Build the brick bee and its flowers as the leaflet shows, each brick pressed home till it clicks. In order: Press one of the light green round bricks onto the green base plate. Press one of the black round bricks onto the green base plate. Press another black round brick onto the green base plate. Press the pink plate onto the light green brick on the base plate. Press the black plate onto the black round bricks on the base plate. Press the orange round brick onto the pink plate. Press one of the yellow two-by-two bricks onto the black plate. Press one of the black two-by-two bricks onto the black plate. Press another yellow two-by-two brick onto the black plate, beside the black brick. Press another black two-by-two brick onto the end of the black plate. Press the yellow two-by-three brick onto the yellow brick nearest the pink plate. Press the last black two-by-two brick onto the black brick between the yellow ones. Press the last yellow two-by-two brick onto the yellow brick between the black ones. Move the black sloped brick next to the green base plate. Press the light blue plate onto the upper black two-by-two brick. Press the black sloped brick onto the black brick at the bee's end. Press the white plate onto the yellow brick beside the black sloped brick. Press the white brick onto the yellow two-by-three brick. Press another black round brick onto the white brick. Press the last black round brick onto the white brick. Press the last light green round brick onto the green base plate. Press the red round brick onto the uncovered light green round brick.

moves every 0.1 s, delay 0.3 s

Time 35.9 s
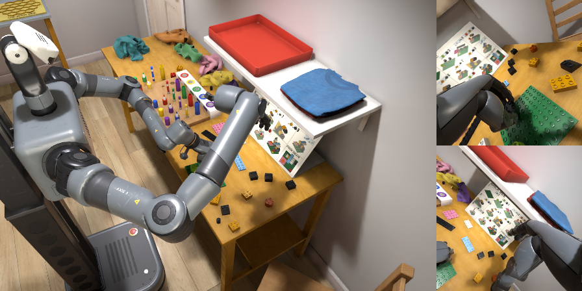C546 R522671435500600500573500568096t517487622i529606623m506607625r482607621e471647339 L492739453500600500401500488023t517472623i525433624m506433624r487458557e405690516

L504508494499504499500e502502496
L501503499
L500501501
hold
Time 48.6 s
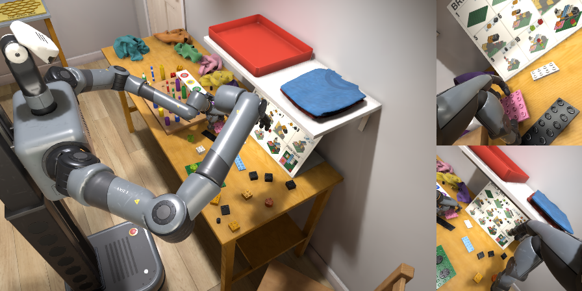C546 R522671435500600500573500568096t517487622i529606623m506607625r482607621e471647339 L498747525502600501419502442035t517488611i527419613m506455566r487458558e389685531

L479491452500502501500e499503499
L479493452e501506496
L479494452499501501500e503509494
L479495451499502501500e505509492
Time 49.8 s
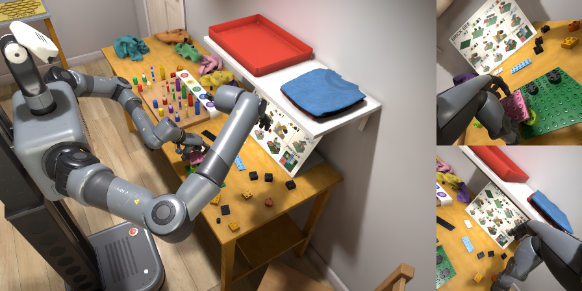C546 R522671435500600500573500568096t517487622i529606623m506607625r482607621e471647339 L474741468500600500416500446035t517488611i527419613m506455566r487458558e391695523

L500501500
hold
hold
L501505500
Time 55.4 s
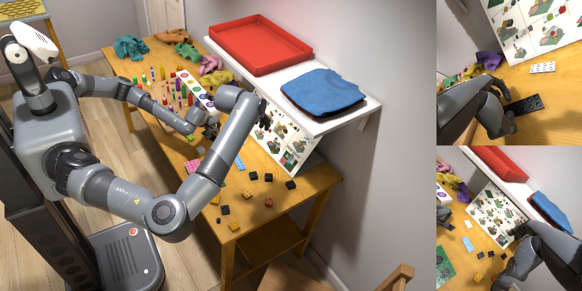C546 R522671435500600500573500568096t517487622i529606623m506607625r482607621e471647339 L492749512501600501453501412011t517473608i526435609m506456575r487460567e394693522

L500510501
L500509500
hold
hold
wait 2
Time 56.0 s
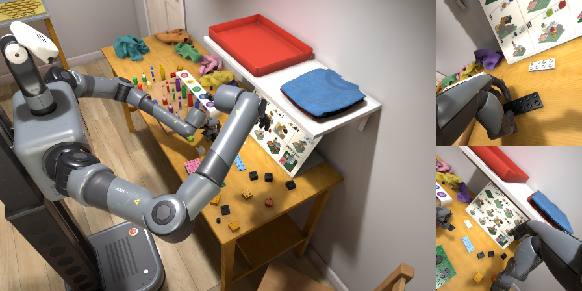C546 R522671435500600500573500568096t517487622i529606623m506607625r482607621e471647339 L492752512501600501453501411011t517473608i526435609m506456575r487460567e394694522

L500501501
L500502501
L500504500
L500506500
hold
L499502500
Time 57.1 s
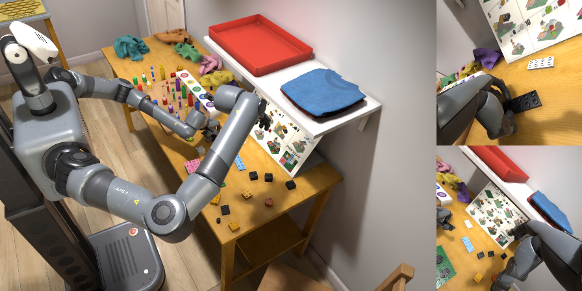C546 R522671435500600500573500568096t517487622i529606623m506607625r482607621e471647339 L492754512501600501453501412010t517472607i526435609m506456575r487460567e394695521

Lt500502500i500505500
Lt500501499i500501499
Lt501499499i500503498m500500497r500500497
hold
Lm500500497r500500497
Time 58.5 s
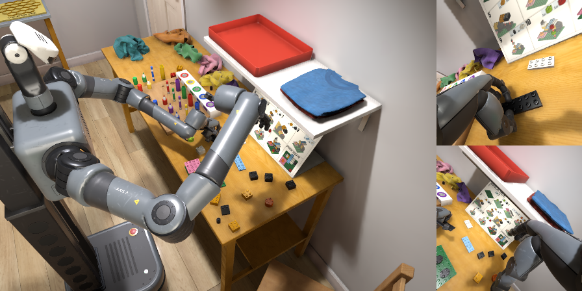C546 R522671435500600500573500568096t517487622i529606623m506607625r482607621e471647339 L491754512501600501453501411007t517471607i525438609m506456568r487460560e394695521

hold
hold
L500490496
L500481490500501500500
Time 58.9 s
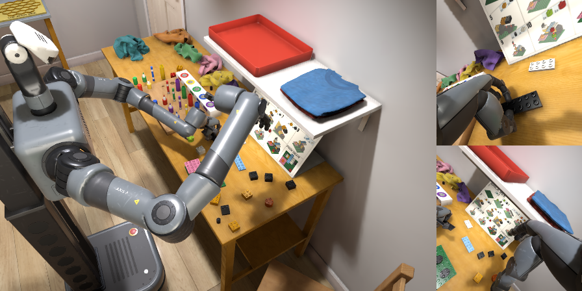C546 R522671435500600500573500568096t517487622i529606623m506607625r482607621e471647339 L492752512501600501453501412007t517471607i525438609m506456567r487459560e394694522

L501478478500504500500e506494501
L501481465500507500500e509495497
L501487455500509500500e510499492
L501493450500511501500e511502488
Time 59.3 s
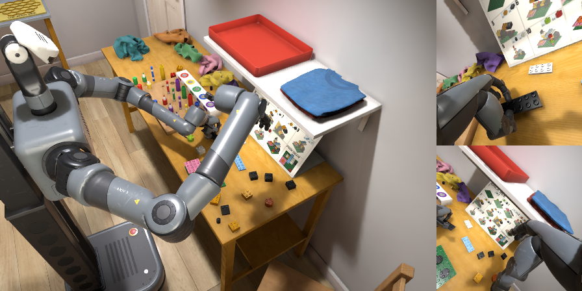C546 R522671435500600500573500568096t517487622i529606623m506607625r482607621e471647339 L492746507501600501451501413007t517471607i525438609m506456567r487459560e395693522

L500497449500512501500e512504486
L501500448499513500500e513504485
L501503448499512500500e513504483
L501503449500512500500e514504481
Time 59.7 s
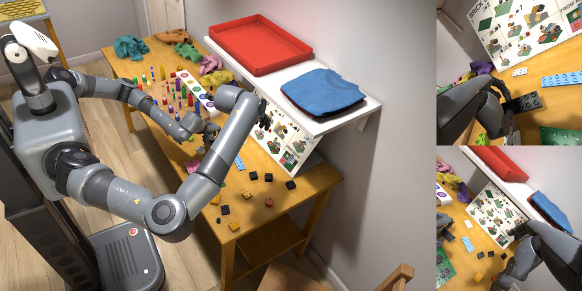C546 R522671435500600500573500568096t517487622i529606623m506607625r482607621e471647339 L492742490501600501440501420007t517471607i525438609m506456567r487459560e399693519

L500503453500510500500e514503481
L500504458499508501500
L501502468499506501500
L500501478500504500500
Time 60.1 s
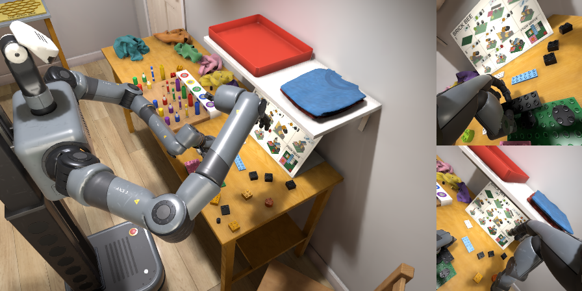C546 R522671435500600500573500568096t517487622i529606623m506607625r482607621e471647339 L493743467500600501427501432007t517471607i525438609m506456567r487459560e405695512

L500501489500502499500
L500501496
hold
hold
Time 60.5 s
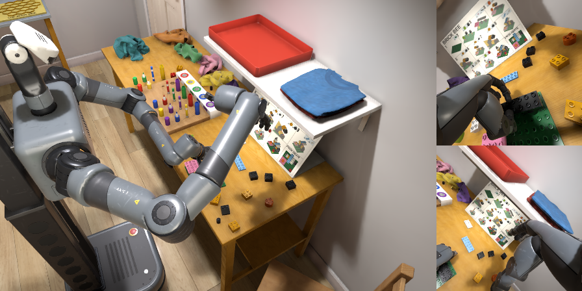C546 R522671435500600500573500568096t517487622i529606623m506607625r482607621e471647339 L493744455500600500421500438007t517471607i525438609m506456567r487459560e409696504

hold
L500502501500499500500
L500505501500498500500
L500506501500498500500t502497500
L500506501
L500504501
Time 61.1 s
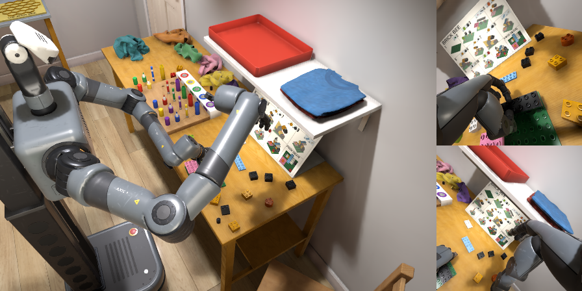C546 R522671435500600500573500568096t517487622i529606623m506607625r482607621e471647339 L493745455500600500422500438007t517471607i525438609m506456567r487459560e409696504

L500502500
hold
Li500503499
hold
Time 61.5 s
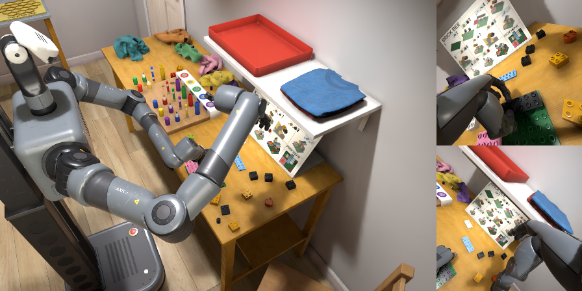C546 R522671435500600500573500568096t517487622i529606623m506607625r482607621e471647339 L493747455500600500423500436007t517471607i525438609m506456567r487459560e409697503

hold
L501502501
R500500499 L501501501500501501500
L500501501
R501500501 L498501501
R500500501 L498501500
L499501498
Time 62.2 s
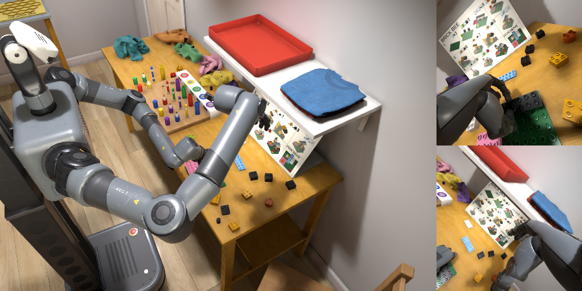C546 R522671435500600500573500568096t517487622i529606623m506607625r482607621e471647339 L493747455500600500422500437007t517471608i525439609m506456567r487459560e409697504

L501501498
L502501499
hold
L500504501
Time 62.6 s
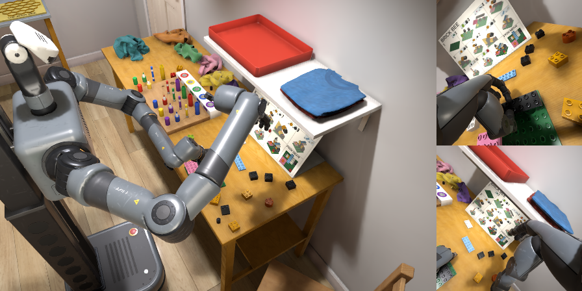C546 R522671435500600500573500568096t517487622i529606623m506607625r482607621e471647339 L493747455500600500422500437007t517471608i525439609m506456567r487459560e409697504

L499512501
L499520501
L499520501
L500516502
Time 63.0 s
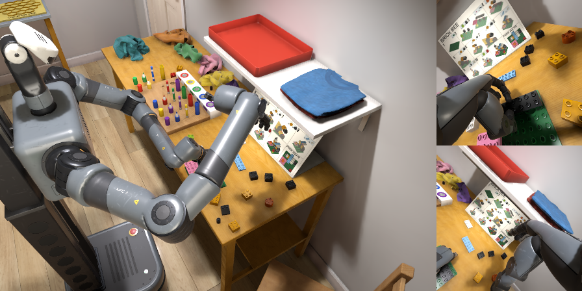C546 R521671435500600500573500568096t517487622i529606623m506607625r482607621e471647339 L493747455501600500422500437007t517471607i525439608m506456567r487459560e409697503

L500509502e501499501
L500501501e503497501
R503501500 L500500501
R501499501
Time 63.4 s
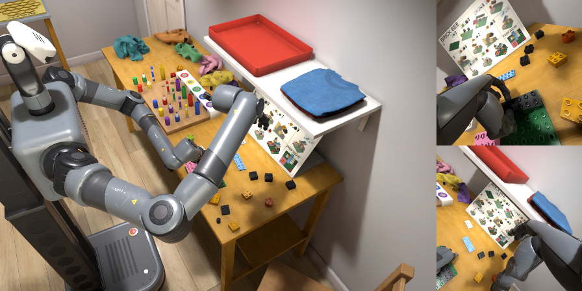C546 R521670435500600500573500568096t517487622i529606623m506607625r482607621e471647339 L493748455501600499422501437007t517471606i525438608m506456567r487459560e408698503

L499501501
hold
R500501500
hold
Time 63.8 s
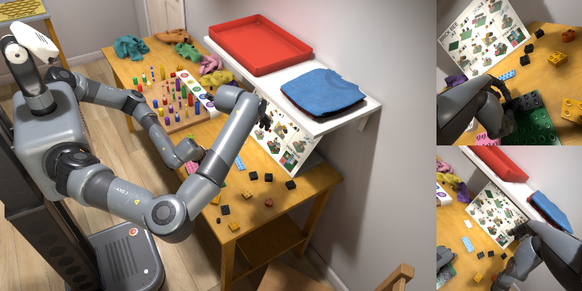C546 R522671435500600500573500568096t517487622i529606623m506607625r482607621e471647339 L493748455500600500422500437007t517471607i525438609m506456567r487459560e409697504

Rr500498500
Rr502475501
Rr505446485
Rr504441460
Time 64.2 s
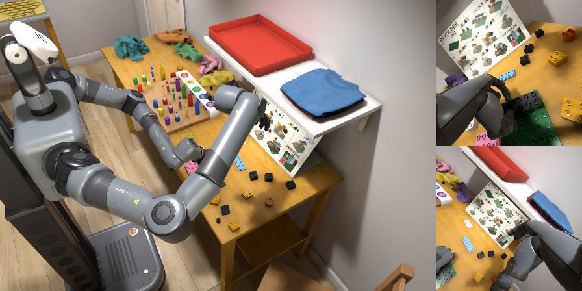C546 R522671435500600500573500568096t517487622i529606623m506607625r482606621e471647339 L493748455500600500422500437007t517471607i525438609m506456567r487459560e409697504

Rr502461447
Rr501486465
hold
Rr500500494
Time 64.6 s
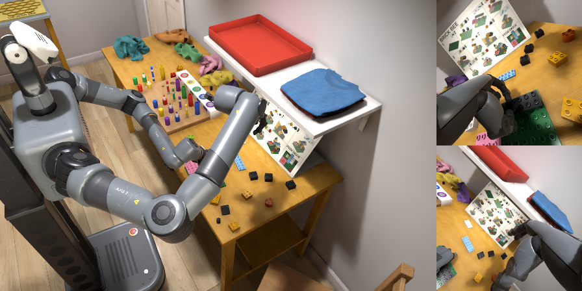C546 R522671435500600500573500568096t517487622i529606623m506607625r487546595e471647339 L493748455500600500422500437007t517471607i525438609m506456567r487459560e409697504

R501502500t500503501i500497501m500497500 Lt500498499i500502499
R506509497500501500500t500508502i499492501m500491500 L500501501t500499500i500501500
R512519493500502500500t500512502i499489501m500488500 L500500501t500501500i500499500
R516532491500504500500t500511501i499488500m500488500 Lt500502500i500498500
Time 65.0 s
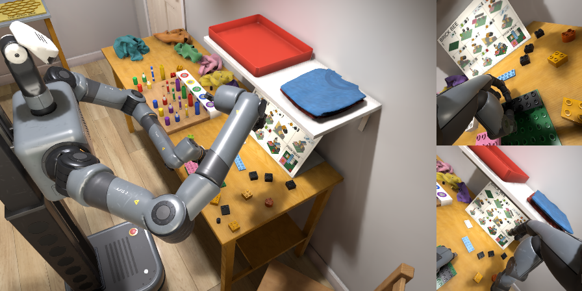C546 R522671435500600500573500568096t517487622i529605624m506606625r487540567e471647339 L493748455500600500422500437007t517471607i525438609m506456567r487459560e409697504

R517543490500506500500t500511500i499489500m500488500 L500499500t500503500i500497500
R516549490500508500500t500509500i499489500m500488500 L500494500t500503500i500497500
R516550490500509500500t500510500i499488500m500488500 L500489500i500497500m500500502r500500502
R515549490500509500500t500511500i499490500m500489500 L500486500m500500505r500501504
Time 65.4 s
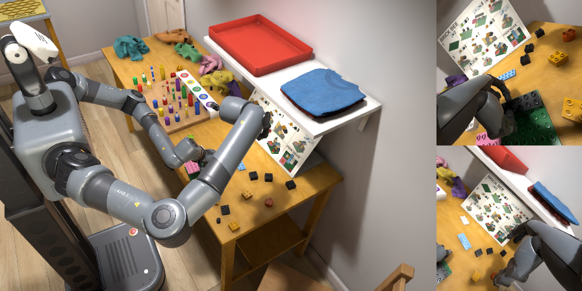C546 R528684431500600500577500564073t517501624i528590625m506592625r487540567e470651337 L493748455500600500422500437009t517472607i525437609m506456567r487459560e409697504

R515550490500509500500t500510500i500495500m500495500 L499484502m500500506r500501505
R516550491500509499500t500499500i500499500m500499500 L495480509500498500500i500499500m500500505r500501504
R516550491500509499500t500506499i500494499m500495499r500500499 L489476519500496500500m500500503r500500503
R515549492500508500500t500500499i500499500m500498500r500500501 L482476531500494500500m500500502e487494524
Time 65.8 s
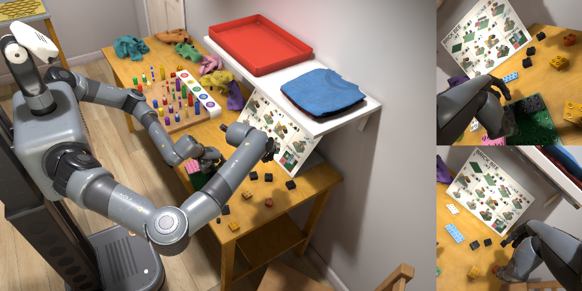C546 R535706427499600500585501553048t517514624i526578625m506578625r487540567e470658337 L493742455500600500422500437012t517474607i526434609m506456571r487460563e409695505

R515547492500508500500t500505500i500497500m500497500r500501500 L478477540500492500500e481494529
R515545492500507499500t499500500i500502500m500501500r500500501 L476479544500491500500r500500501e476496529
R514540491500506499500m500501500 L475482545501491501500e474496527
R512530492500504499500t500499500 L475483545501491501500e473495526
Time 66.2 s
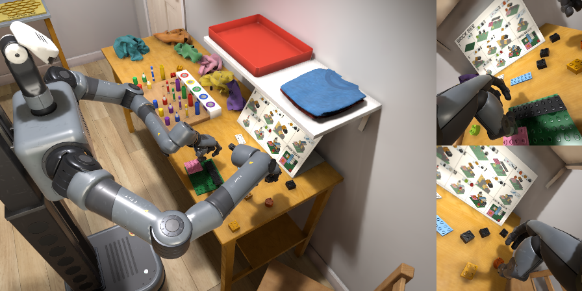C546 R542727423499600500591501542043t517516623i526576625m506576624r487540567e470666340 L486732467500600500428500431013t517474607i526433609m506456574r487460566e404693514

R510519494501503499500 L475483545500490501500e472495524
R505509497 L474483545500490501500e470494522
R501502500500500500500 L474484545500490500500e469492521
R500500500 L475484546500490500500
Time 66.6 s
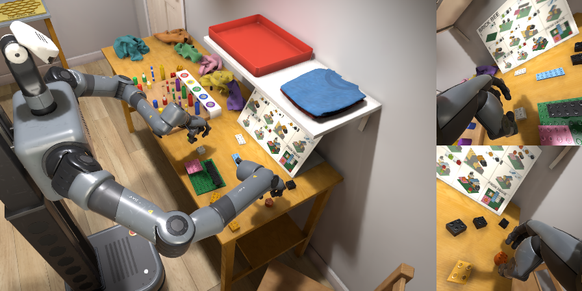C546 R547740420500600500593500536044t517516624i526577624m506577624r487540567e471670342 L477725484500600500436500423013t517474607i526433609m506456575r487460567e395692523

L475485545500490501500
L475485545501490501500
L475486544501490500500e467486515
L475485544500491500500e466483514
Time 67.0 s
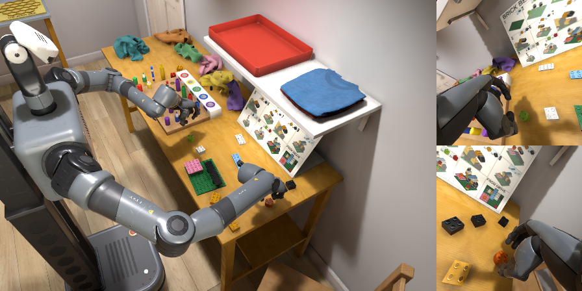C546 R548742420500600500593500535044t517516624i526577624m506577624r487540567e471672343 L464717506500600499450500413013t517474607i526433609m506456575r487460567e377688534

L475485545500492501500e467483511
L475486546501493501500e465482509
L475486545501494500500e464480507
L475486545e461477505
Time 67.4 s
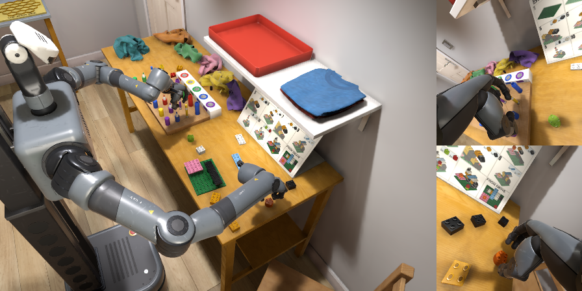C546 R548742420500600500593500536044t517516624i526577624m506577624r487540567e471672343 L453710526500600499463499407013t517474607i526433609m506456575r487460567e362682540

L474487546500499500500e461475502
L474488546e462475499
L474488545e466474497
L474488545e470478495
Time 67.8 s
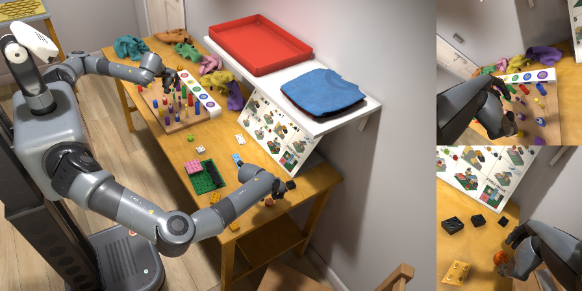C546 R548742420500600500593500536044t517516624i526577624m506577624r487540567e471672343 L444705543500600500467500405013t517474607i526433609m506456575r487460567e350675542

L475488545
L475490544
L477492542
L481494534
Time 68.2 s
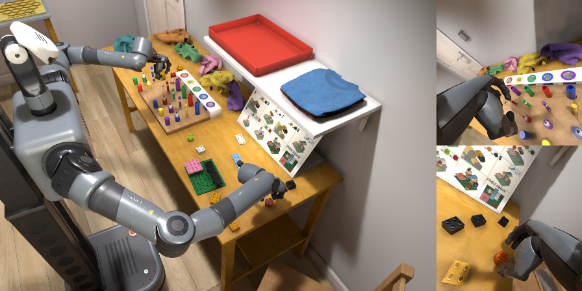C546 R548742420500600500593500536044t517516624i526577624m506577624r487540567e471672343 L431699565500600500467500405013t517474607i526433609m506456575r487460567e331663540

L486496524
L493499512
hold
hold
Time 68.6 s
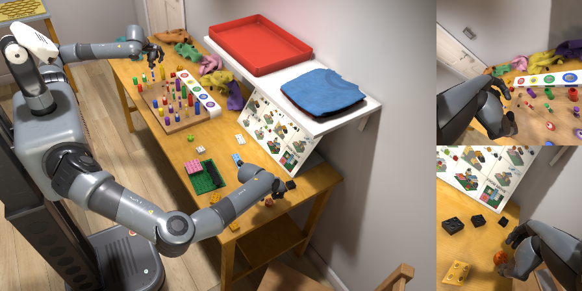C546 R548741420500600500593500536044t517516624i526577624m506577624r487540567e471672343 L423697579500600500467500406013t517474607i526433609m506456575r487460567e326664538

hold
L500499500500499500500
R500501500
R501508500500500499500
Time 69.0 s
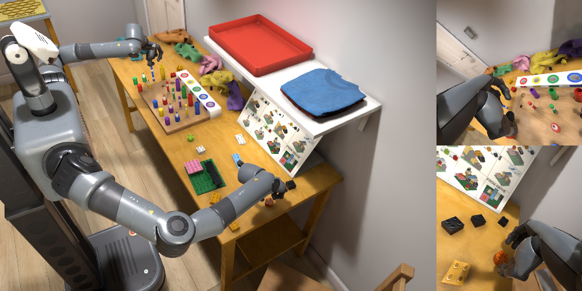C546 R548742419500600500593500535044t517516624i526577624m506577624r487540567e471672343 L422697581500600500467500405013t517474607i526433609m506456575r487460567e325665537

R502515500499499499500
R501518500
R501516500
R500509499
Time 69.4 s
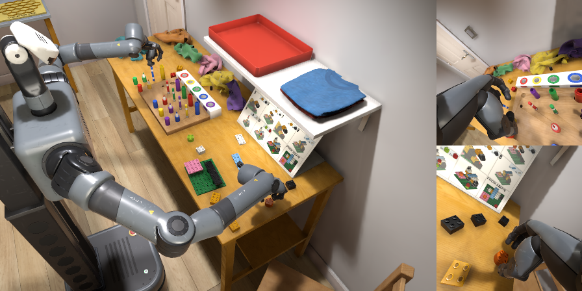C546 R548745420500600499593500536044t517516624i526577624m506577624r487540567e471673344 L422696581500600500468500405013t517474607i526433609m506456575r487460567e325665537

R500503499
hold
hold
hold
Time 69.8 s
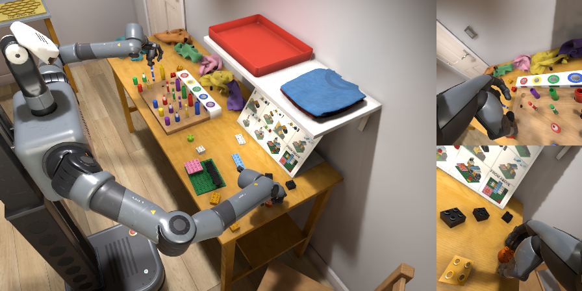C546 R548749419501600499593500536044t517516624i526577624m506577624r487540567e471675345 L422696581500600500468500405013t517474607i526433609m506456575r487460567e325665537

R499500501t500504500i500497500m500497500
R499500501500501500500t500509500i499492500m500491500
Rt500512500i499489500m500488500
Rt500505500i500495500m500496500
Rt500507499i500497500m500497499r500500499
Rt501518495i500494498m500493497r500500497
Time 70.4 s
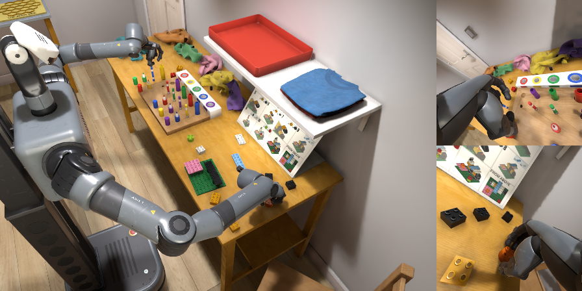C546 R548749420501600499593500536033t517522624i526572624m506571625r487540567e471675345 L422696581500600500468500405013t517474607i526433609m506456575r487460567e325665537

Rt503527490i499488496m500487495
R499499501t503526490i499487496r500500497
R496494506t503526491i499485496m500485494r500500497
R492488512m500484494r500500497
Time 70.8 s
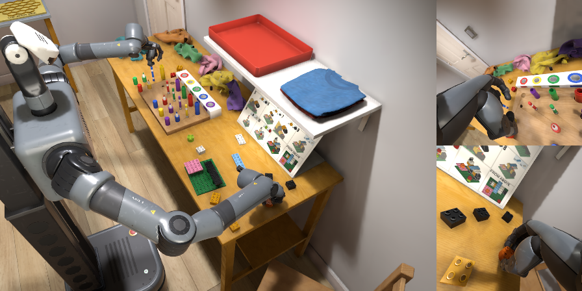C546 R548749420501600499593500536024t517528623i525568624m506568624r487540565e471675345 L422696581500600500468500405013t517474607i526433609m506456575r487460567e325665537

R484485521r500500497
R476485529m500485494r500500497
R469487532500499500500
R464489532r500501497
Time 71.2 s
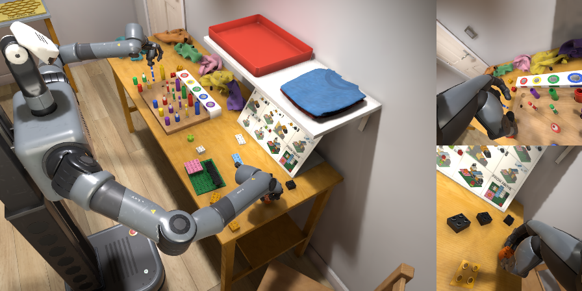C546 R544745425501600499594499535023t517528623i525567624m506568624r487540561e471674346 L422696581500600500468500405013t517474607i526433609m506456575r487460567e326665537

R461489531500499501500
R460490530500499501500
R459490527r500501499
R458491526500499500500e501505509
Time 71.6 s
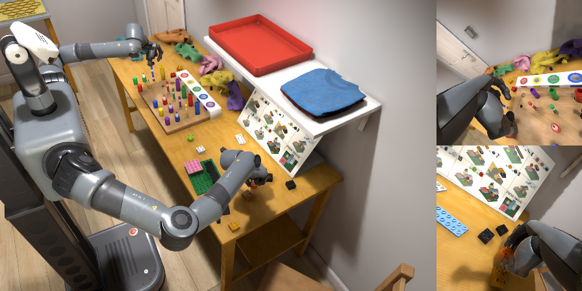C546 R530740439501600500593499536023t517528623i525567624m506568624r487541558e473673349 L422696581500600500468500405013t517474607i526433609m506456575r487460567e325665537

R456492524e501507511
R456493521500499501500
R455493520
R454494518
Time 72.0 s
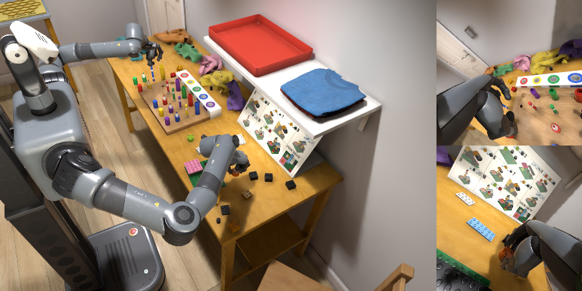C546 R511736450501600500593499537023t517528623i525567624m506568624r487542557e474675353 L422696581500600500468500405013t517474607i526433609m506456575r487460567e325664537

R453496515499499501500
R452498513
R455500510500499500500 L500500499
R460504506e497512511
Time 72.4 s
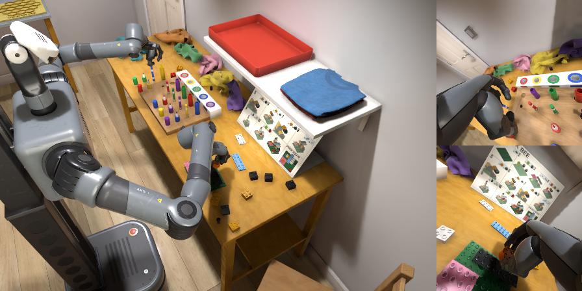C546 R494734457500600500592500538023t517528623i525567624m506568624r487542557e474676357 L422696581500600500468500405013t517474607i526433609m506456575r487460567e325664537

R471507502
R481508500
R491506499
R497503499 L500500500
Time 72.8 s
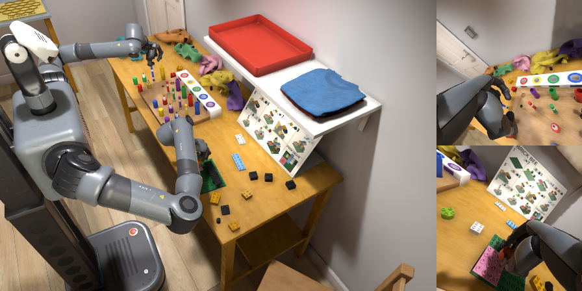C546 R475735461500600500592499539023t517528623i525567624m506568624r487542557e474681363 L422696581500600500468500405013t517474607i526433609m506456575r487460567e325664537

hold
hold
hold
hold
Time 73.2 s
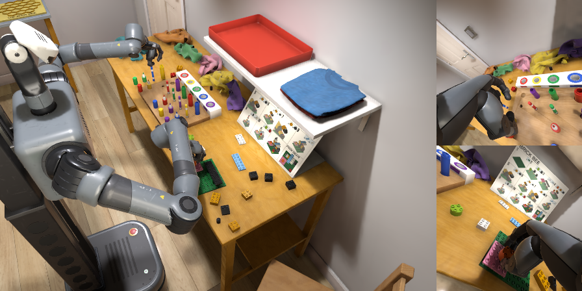C546 R472737461500600500592500539023t517528623i525567624m506568624r487542557e473682364 L422697581500600500468500405013t517474607i526433609m506456575r487460567e325664537

R500503502
R500507503501501499500
R500508502
R500508501
hold
R500502500
hold
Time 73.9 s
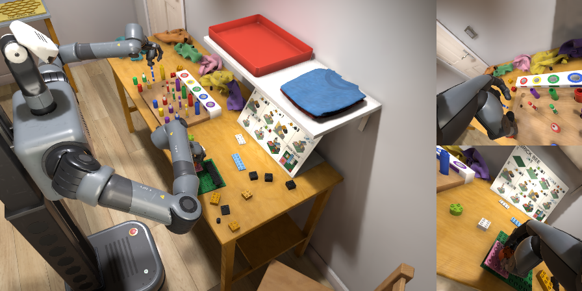C546 R472739462501600501592499538023t517528623i525567624m506568624r487542557e473683365 L422697581500600500468500405013t517474607i526433609m506456575r487460567e325664537

hold
R500500500
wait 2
R501500500
R501500500500499500500
R501500501
R499500501
